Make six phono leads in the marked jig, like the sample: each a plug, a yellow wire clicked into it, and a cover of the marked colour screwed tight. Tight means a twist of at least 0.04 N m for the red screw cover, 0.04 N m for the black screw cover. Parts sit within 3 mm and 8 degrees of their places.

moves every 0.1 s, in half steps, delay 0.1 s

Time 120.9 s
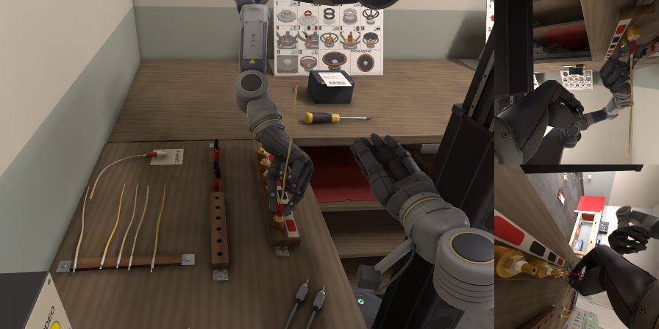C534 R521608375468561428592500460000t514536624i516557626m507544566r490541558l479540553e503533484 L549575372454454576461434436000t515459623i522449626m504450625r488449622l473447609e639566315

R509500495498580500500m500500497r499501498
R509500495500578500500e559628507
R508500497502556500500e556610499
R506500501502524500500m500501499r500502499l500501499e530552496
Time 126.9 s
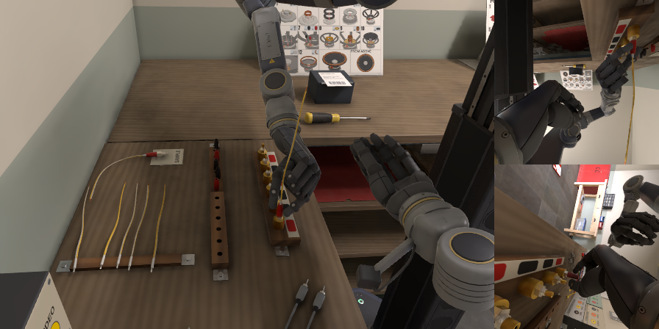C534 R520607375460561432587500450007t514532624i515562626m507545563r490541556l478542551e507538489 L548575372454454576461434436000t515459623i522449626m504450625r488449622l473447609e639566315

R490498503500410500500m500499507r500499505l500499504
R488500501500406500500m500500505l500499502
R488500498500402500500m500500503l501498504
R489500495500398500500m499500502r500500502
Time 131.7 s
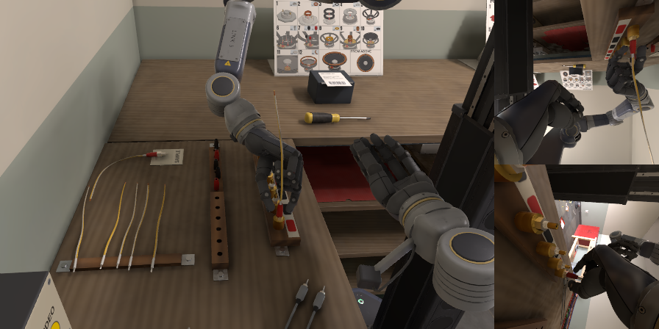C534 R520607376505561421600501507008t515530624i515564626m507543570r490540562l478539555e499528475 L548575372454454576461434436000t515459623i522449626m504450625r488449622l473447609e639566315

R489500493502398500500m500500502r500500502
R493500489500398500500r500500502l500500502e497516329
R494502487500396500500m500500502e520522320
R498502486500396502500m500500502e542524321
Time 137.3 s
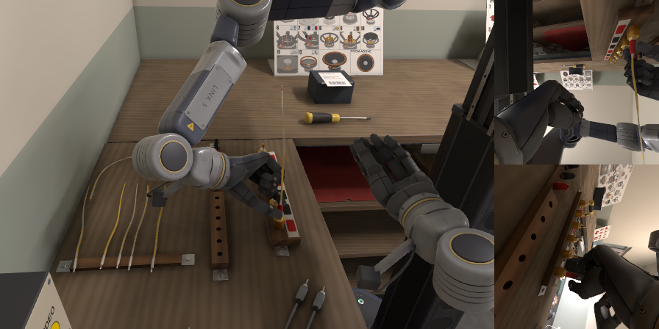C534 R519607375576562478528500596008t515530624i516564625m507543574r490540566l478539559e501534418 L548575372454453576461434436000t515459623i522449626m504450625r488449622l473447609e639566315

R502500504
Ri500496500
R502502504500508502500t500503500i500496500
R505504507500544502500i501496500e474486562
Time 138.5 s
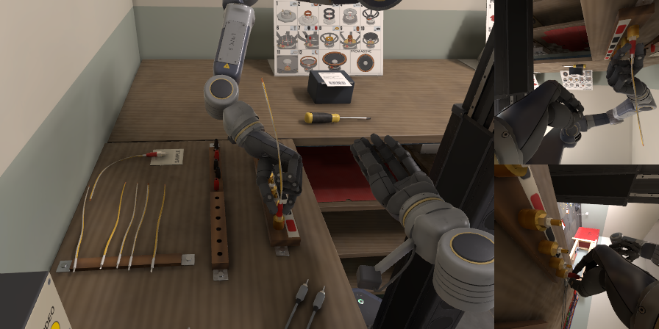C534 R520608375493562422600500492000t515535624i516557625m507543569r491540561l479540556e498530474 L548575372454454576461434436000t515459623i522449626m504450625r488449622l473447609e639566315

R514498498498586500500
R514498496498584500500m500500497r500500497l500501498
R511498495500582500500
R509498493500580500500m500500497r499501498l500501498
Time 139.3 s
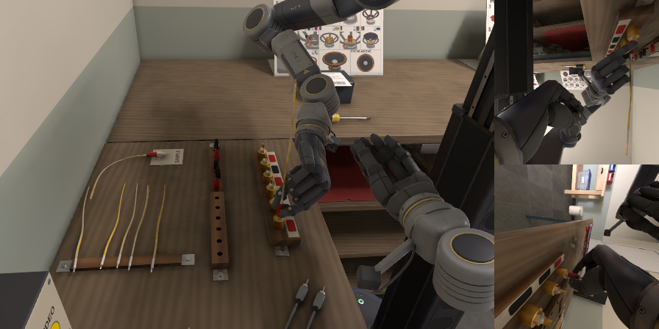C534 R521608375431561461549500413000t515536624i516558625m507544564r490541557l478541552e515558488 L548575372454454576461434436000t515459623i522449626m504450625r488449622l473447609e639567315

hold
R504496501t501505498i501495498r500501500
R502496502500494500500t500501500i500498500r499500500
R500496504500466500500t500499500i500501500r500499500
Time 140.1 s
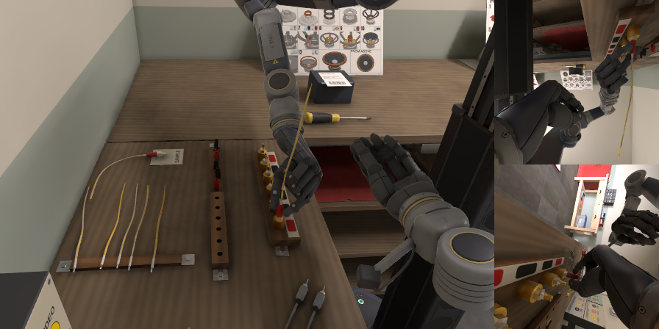C534 R521607375452561437580500440004t515533624i516560625m507545563r490541556l478542551e507539489 L548575372454454576461434436000t515459623i522449626m504450625r488449622l473447609e639567315

R489500505502410500500i499501500m500500504r500499504
R488500501500406500500t500499500m500499504r500499507l501498505
R488500498500404500500m500497505l500499504
R487500496502400500500m500498505r500500503l500500503
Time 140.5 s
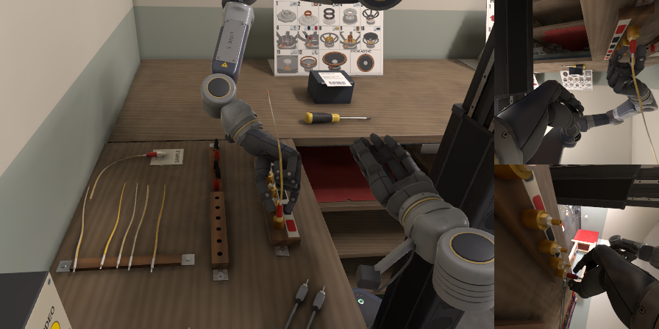C534 R520607376510561422599501513007t515531624i515563626m507544567r490540562l478540555e498529474 L548575372454454576461434436000t515459623i522449626m504450625r488449622l473447609e639567315

R489500491502398500500t500499500r500500502l500500502
R493500489500398500500r500500502e500516325
R497502488500396500500m499501502l500500501e524520320
R499502488502402502500r500501501l500500501e543522331
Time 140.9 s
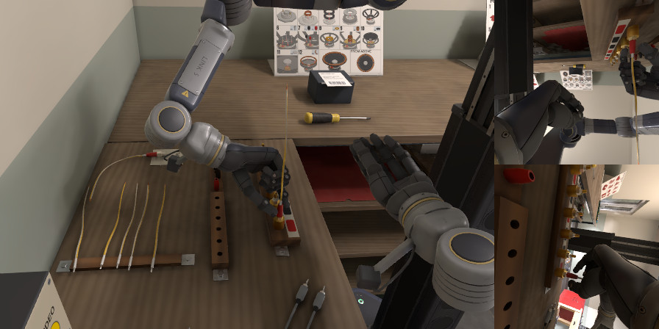C534 R519607375562561451562501578007t515530624i515563626m507542572r490540565l478540558e494531441 L548575372454454576461434436000t515459623i522449626m504450625r488449622l473447609e639566315

R501500492502436502500e538512388
R502500498500476500500m500501502l501499502e519504455
Rl501499501
hold
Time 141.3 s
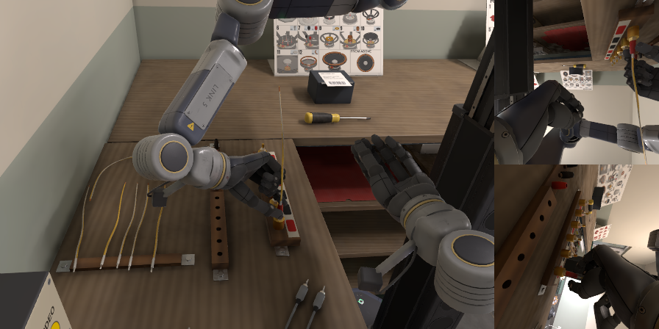C534 R519607374576562478528500596008t515530624i515563626m506543574r490540566l479539559e501533417 L549575372454453576461434436000t515459623i522449626m504450625r488449622l473447609e639566315

hold
hold
R504500500t500501500i500497500
Rt500504500i501494500
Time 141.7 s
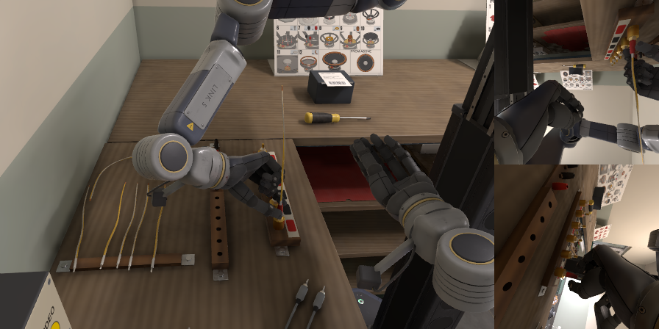C534 R519607375576562478528500596008t515530624i515563626m506544574r490540566l479539559e501534417 L548575372454453576461434436000t515459623i522449626m504450625r488449622l473447609e639566315

R502502504i501494500
R502502504500506500500t500504500i501494500
R503502508500542500500t500504500i501494500
R506502513498582502500t501502499i501496498
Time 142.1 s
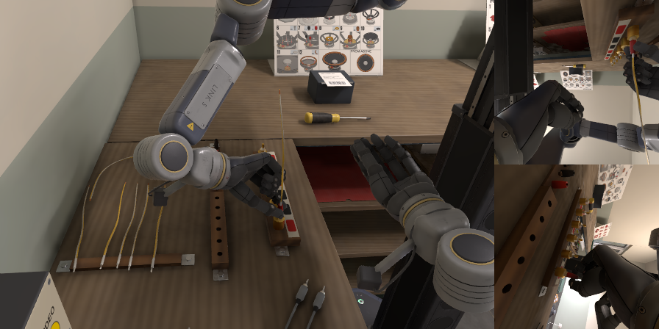C534 R519608374574562474534500594002t515534624i516557626m506544574r490540566l479539559e501534418 L548575372454454576461434436000t515459623i522449626m504450625r488449622l473447609e639566315

R508500517498600500500t501506498i501492496m500500497r500500498l500500498
R512498515498604500500t502508498i501491496r500500497
R513498508500604500500t502509497m500500497l501500497e509488668
R515498506500604500500m500500497r500500497e525488650
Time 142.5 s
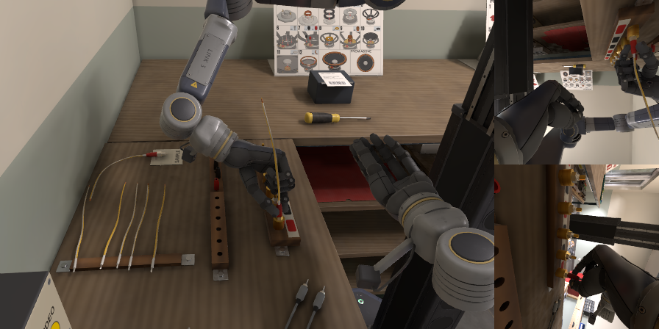C534 R520608375536562430588501547001t514534624i516555625m506544572r490540563l479539558e494531452 L548575372454454576461434436000t515459623i522449626m504450625r488449622l473447609e639566315

R515498506500600500500t503509498m500500497r500500497l501501498e539502634
R515498504498596498500t503508498m500500497r500500497l500500498e546518613
R514498500498590498500e545530587
R514500498500586500500m500500497r500500497l500500498
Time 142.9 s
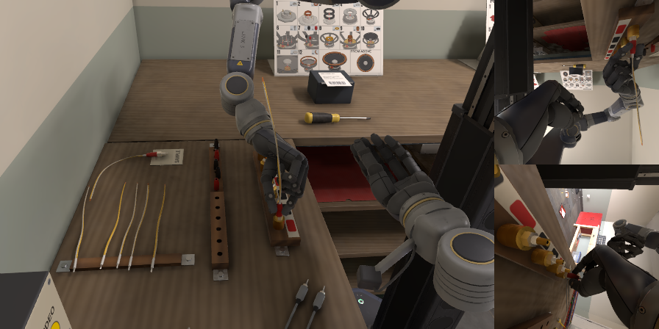C534 R520608375480562424597500475000t514534624i516556625m506544568r490540560l479539555e501531480 L548575372454454576461434436000t515459623i522449626m504450625r488449622l473447609e639566315

R512498497498584500500
R511498495498582500500
R511498495500580500500m500500497r499501498l500501498
R508498499500554500500e543596491
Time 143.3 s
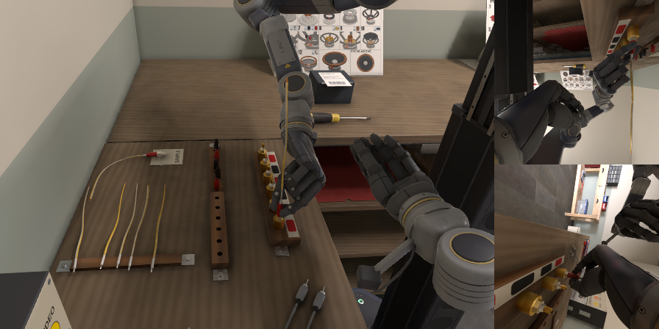C534 R521608375439561450564500423000t514534624i516556625m506544566r491540558l479540553e509546489 L548575372454454576461434436000t515459623i522449626m504450625r488449622l473447609e639566315

R506498501500522500500e524544497
Rm500501499r500502499l500501499
R504500503
hold
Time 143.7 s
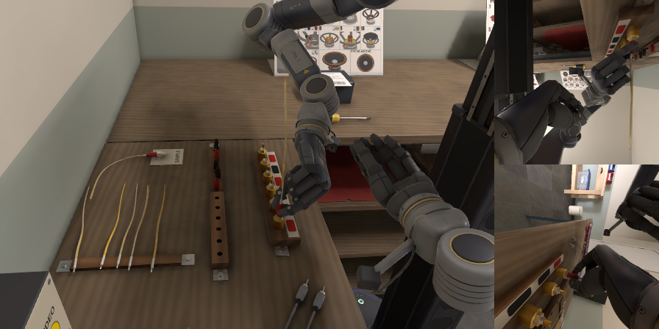C534 R521608375431561461550500413001t515535624i516556626m506545563r490542556l478541551e515558488 L548575372454454576461434436000t515459623i522449626m504450625r488449622l473447609e639566315

Rt502505498i501494498
R504498501t500501500i500498500
R506496503500496500500t500499500i500501500r500499500
R516494512500484500500t500497500i500502499
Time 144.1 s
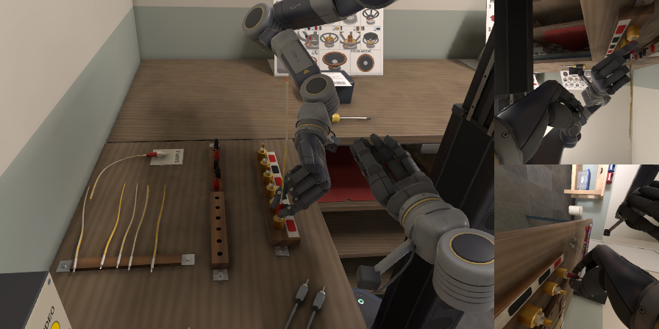C534 R521608375432561461550500413002t515534624i516557626m506545563r490543556l478541551e515558488 L548575372454454576461434436000t515459623i522449626m504450625r488449622l473447609e639566315

R521492522500468500500t500497500i500503499
R514488532500448502500t500496500i499505500m500499501r500500501l500500501
R505484542500434500500t500498500i499506500m500499505r500500503l500500503
R487484544502428500500m500500505r500499503l500499503
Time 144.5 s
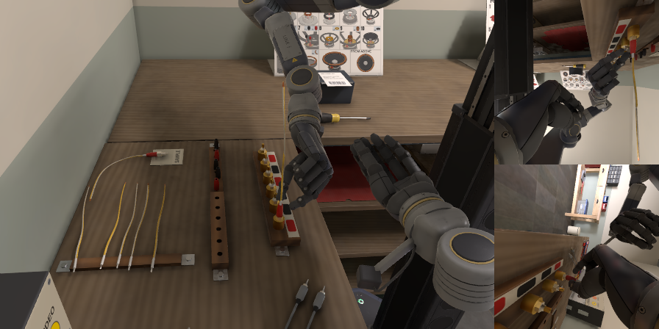C534 R524606380446561442573500432008t514530624i515561625m507544564r490542557l478541551e512545493 L548575372454454576461434436000t515459623i522449626m504450625r488449622l473447609e639566315

R473486542502426500500t501499500m500500504r500499506l501498505
R462486537500424500500l500499503
R458484534500422500500m500500502l500500503
R458484532500420500500m500500502r500500502l500500502
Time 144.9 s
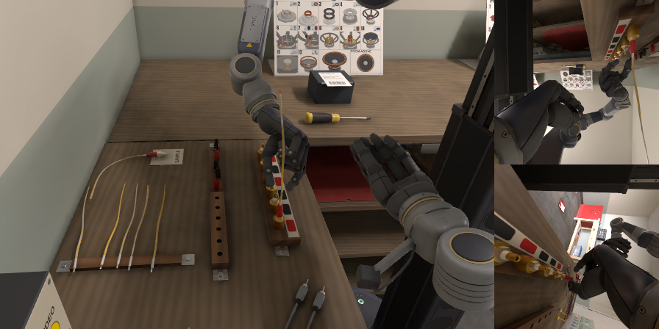C534 R520603388485561422598501482010t515529624i515565625m507544569r490541563l478540556e509526494 L548575372454454576461434436000t515459623i522449626m504450625r488449622l473447609e639566315

R459486525500422500500m500500502r500500502
R468488516500432500500m500500502r500500502l501500501
R483494506500460500500m500500502r500500502l501500501
Rm499500502
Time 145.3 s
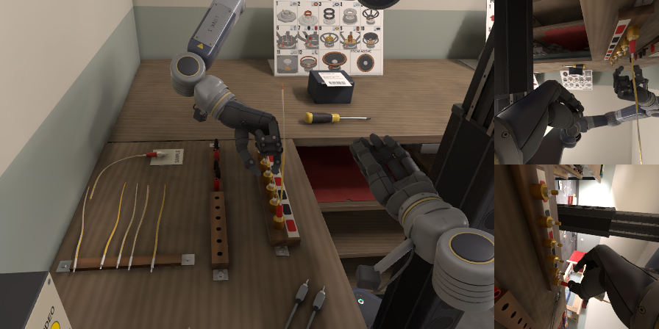C534 R513600393526561426594500534010t515529624i515565625m507544571r490541565l478540558e500524479 L548575372454454576461434436000t515459623i522449626m504450625r488449622l473447609e639566315

Rm499500502l500499501
Rm500500502
hold
Rt500499501i500501501m500500501
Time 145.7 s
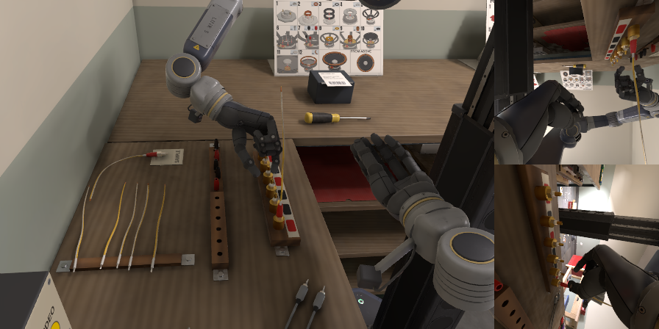C534 R513600393528561426593500536010t515529624i515565625m506544574r490540566l478539559e499524477 L549575372454454576461434436000t515459623i522449626m504450625r488449622l473447609e639566315

Rt499492502i499510502
Rt499478502i499525502
Rt500467500i500533499
Rt501468497i501528496
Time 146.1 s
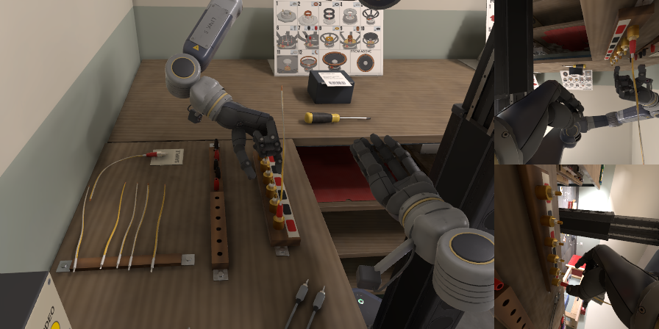C534 R513600393528561426593500536035t514514627i514584628m506544574r490540566l478539559e499524477 L548575372454454576461434436000t515459623i522449626m504450625r488449622l473447609e639566315

hold
hold
hold
hold
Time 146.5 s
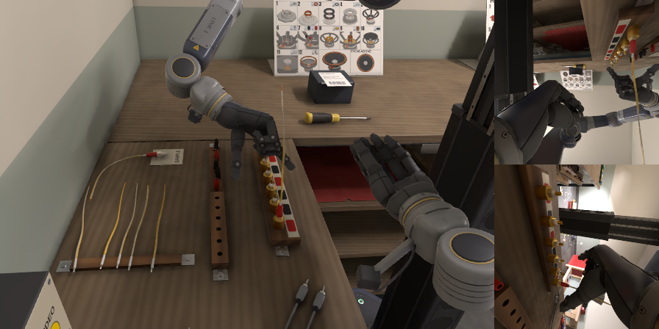C534 R513600393528561426593500536069t515489623i515602625m506544574r490540566l478539559e499524477 L548575372454454576461434436000t515459623i522449626m504450625r488449622l473447609e639566315

R502500498500494500500t500507501i500493500
R503502494498488498500t500511501i500488500
R503504490498486498500t500514500i500488498
R500506488498486498500t500511496i500488488
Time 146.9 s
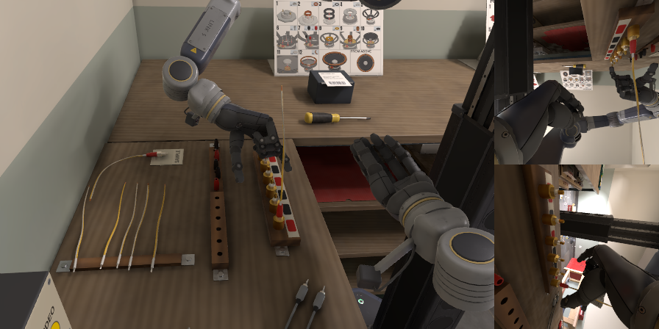C534 R513600392533560427591500541056t515497624i515592625m506544574r490540566l478539559e498525474 L548575372454454576461434436000t515459623i522449626m504450625r488449622l473447609e639566315

R502506486496484499500t500511490i501488483
R504506483496482499500t500512484i501490486
R504508481498482496500t500510487i501490494
R501508480498482496500t501512492i501490499
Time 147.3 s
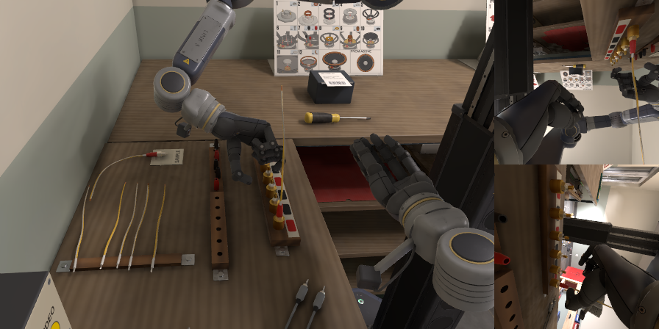C534 R514602389543558431585499552032t516514612i516577608m506544574r490540566l478539559e496528467 L548575372454454576461434436000t515459623i522449626m504450625r488449622l473447609e639566315

R501508478496482499500t501510497i501488500
R503510479496480499500t502511499i501495500
R503510479496480499500i501495500
R501508480496482499500t500505500
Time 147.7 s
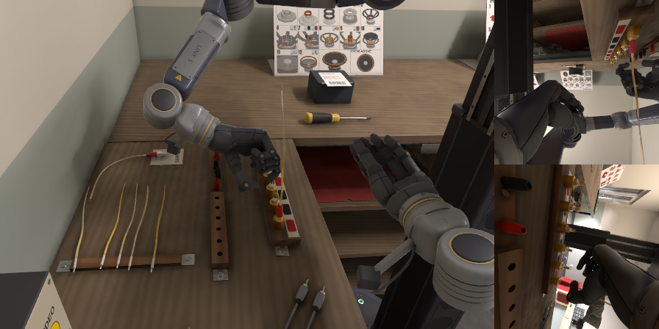C534 R514604384554555436577499564013t517526607i518566608m506544574r490540566l478539559e495532456 L548575372454454576461434436000t515459623i522449626m504450625r488449622l473447609e639566315

R502508482498484498500t499499500i500498499
R502506484498484498500t499498499i500496498m500500499r500500499l501500499
R502506486496482497500t501502500i500499500m500500501r500499500l501500500
R502506488496484499500t500501499i500498500m500500499r500500499
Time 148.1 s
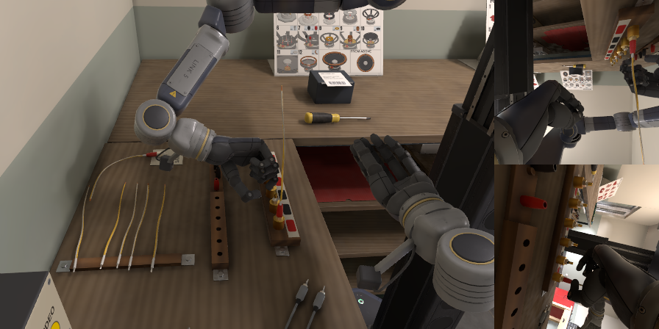C534 R515605380563553443567499574010t517528606i518562607m506544574r490540566l479539559e495536446 L548575372454454576461434436000t515459623i522449626m504450625r488449622l473447609e639566315

R503504490498486498500t501502500i500501501m500500501r500500501l500500501
R503502492498486498500i500499499m500500499r499500500
R505502493498488500500t500502500i500501500m500500501
R507504493500488500500
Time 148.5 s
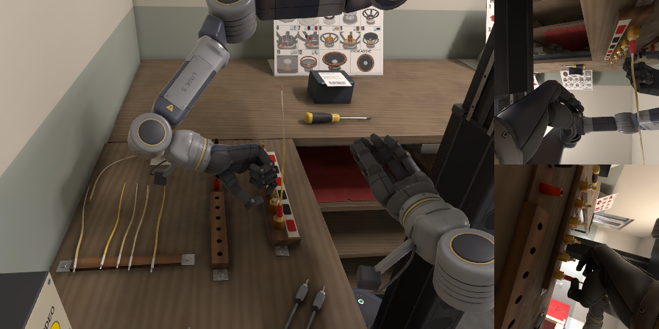C534 R515606378570550449559500581007t518530606i518562607m506543574r490540566l479539560e496539437 L548575372454454576461434436000t515459623i522449626m504450625r488449622l473447609e639566315

R509504493500486500500
R513506490500486500500r501500500
R515506490500486500500
R517506490500486500500
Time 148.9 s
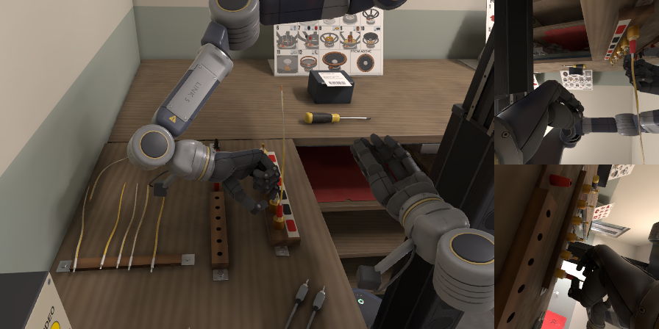C534 R517608376575550457550500587006t517532606i518563608m506543574r490540566l479539560e498540431 L548575372454454576461434436000t515459623i522449626m504450625r488449622l473447609e639566315

R519504492500488500500
R519504492500492502500
R517502494500494502500
R514500496498496500500
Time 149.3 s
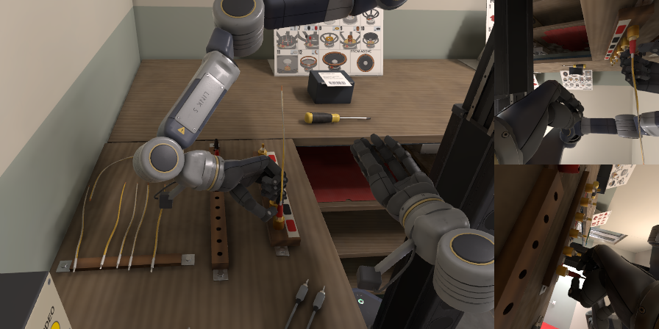C534 R521609374578551463543500590006t517532606i518563608m506543574r490540566l479539560e500541425 L548575372454454576461434436000t515459623i522449626m504450625r488449622l473447609e639566315

R508500497e501498490
R504500500500498500500e503496490
hold
hold
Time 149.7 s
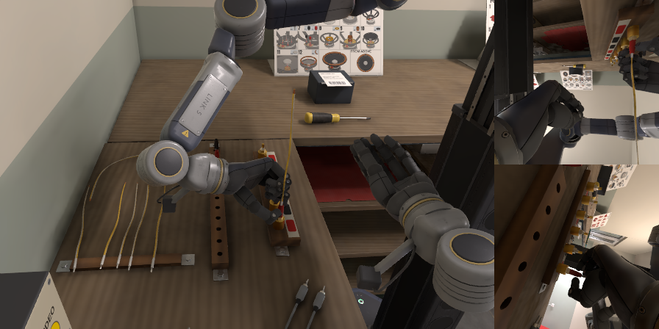C534 R523609373579550465541500591006t517532606i518563608m506543574r490540566l479539560e500540423 L548575372454454576461434436000t515459623i522449626m504450625r488449622l473447609e639566315

hold
hold
R500498504
R501498506
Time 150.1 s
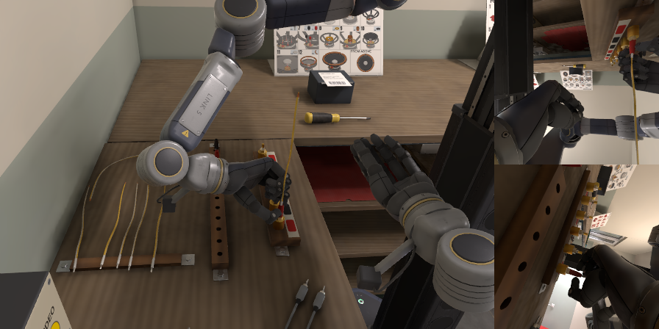C534 R523609373579550465541500591006t517532606i518563608m506543574r490540566l479539560e500540423 L548575372454454576461434436000t515459623i522449626m504450625r488449622l473447609e639566315

hold
hold
hold
hold
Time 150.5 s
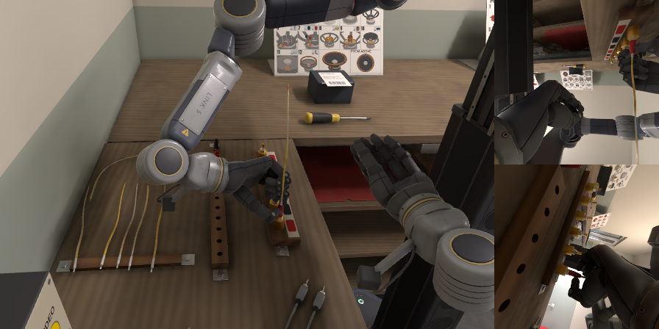C534 R522609374579550465541500591006t517532606i518563608m506543574r490540566l479539560e500540423 L548575372454454576461434436000t515459623i522449626m504450625r488449622l473447609e639566315

Rt500504500i500496500
Rt500505500i500495500
hold
R502498502i501495500
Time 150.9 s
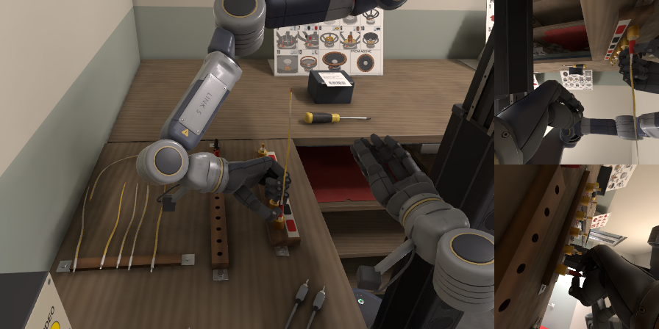C534 R522609374579550465541500591001t517535606i518559608m506543574r490540566l479539560e500540423 L548575372454454576461434436000t515459623i522449626m504450625r488449622l473447609e639566315

Rt501500499i501497499
Rt501508495i502490494m500500497r500500498l500500498
Rt502515490i503485489r500500497l501500497
Rt502517490i503484489m500500497
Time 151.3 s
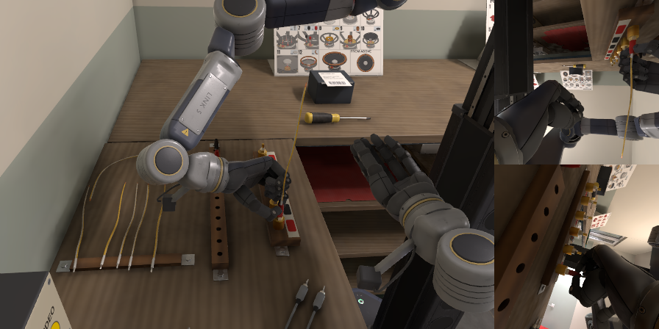C534 R523609374579550465541500591000t518536606i519556607m506543573r491540565l479539559e500540423 L548575372454454576461434436000t515459623i522449626m504450625r488449622l473447609e639566315

Rt502518489i504482489m500500497r500500497l501501497
R500500502m500500497r500500497
R500502502500506500500i504482488m500500497l500500498
R502502504500536500500t502519488m500500497r499500497l500500498
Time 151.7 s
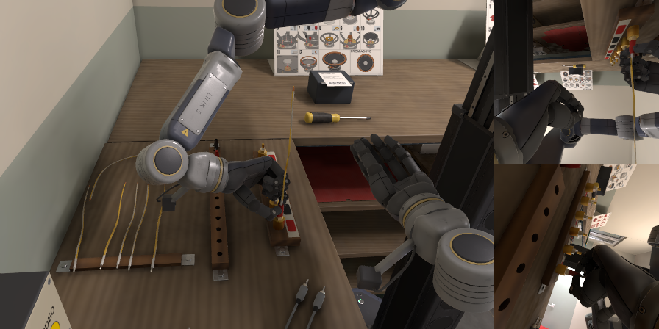C534 R522609374579550464541500591000t518536606i519556608m506544569r491540561l479540555e500540423 L548575372454454576461434436000t515459623i522449626m504450625r488449622l473447609e639566315

R502504504498566500500
R503504506498580500500m500500497r500501497l500501498e478494642
R503502506500584500500
R502502504500584500500m500500497r500501498l500501498
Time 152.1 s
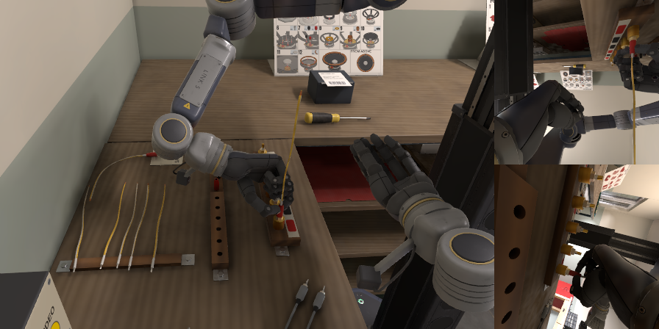C534 R522609373553550432579500562000t517536606i519556608m506544565r490540558l479540553e495539445 L548575372454454576461434436000t515459623i522449626m504450625r488449622l473447609e639566315

R502502502500584500500
R502502502500584500500
R500502502498580500500t504519487m500502499r500501499l500501499
R498500502498550500500
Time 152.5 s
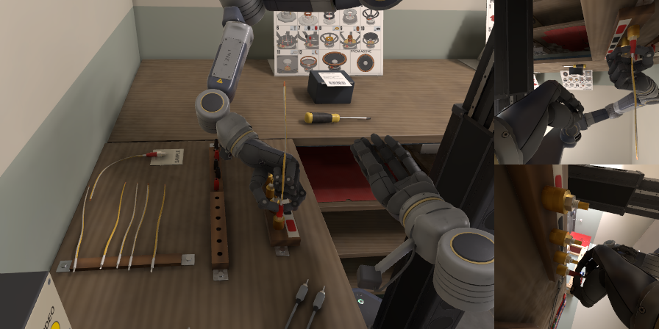C534 R521609372503550414600500504000t516536606i519556607m506544563r490541557l478541551e500540474 L549575372454454576461434436000t515459623i522449626m504450625r488449622l473447609e639566315

R498500502500518500500
Rr499502500
hold
Rt504515491i503487492r500501500
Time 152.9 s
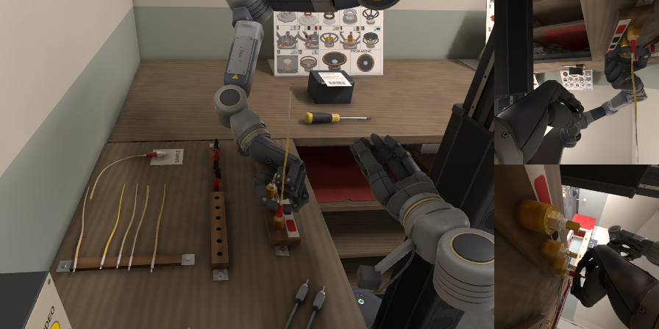C534 R520609372491550414599500490000t516536607i519556607m506546562r490543556l478542551e504542482 L548575372454454576461434436000t515459623i522449626m504450625r488449622l473447609e639567315

Rt501505497i501495497r500499500
R498498500500494502500t500499500i500501500r501499500
R498498500500460500500t500498500i500502500
R498498500500420500500t500496500i500503500e452480389
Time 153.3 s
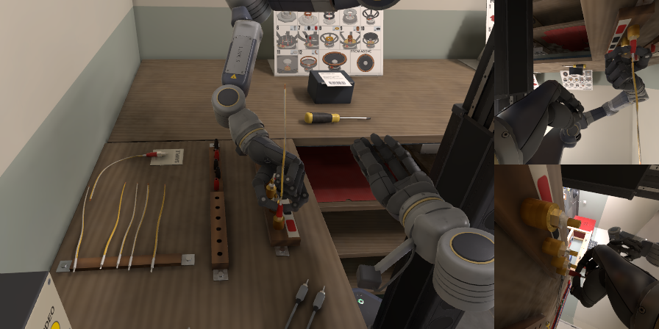C534 R520609372496550414600501496001t516535607i519557607m506546562r490542556l478542551e504541482 L549575372454454576461434436000t515459623i522449626m504450625r488449622l473447609e639567315

R498498498500400500500t500495501i499504500
R499498494500392500500t501497500i499504500m500499505r499499502l500498503
R502500498500388500500m500499506r499498506l500499503
R504498498500392500500m500500506r499500505l501498506
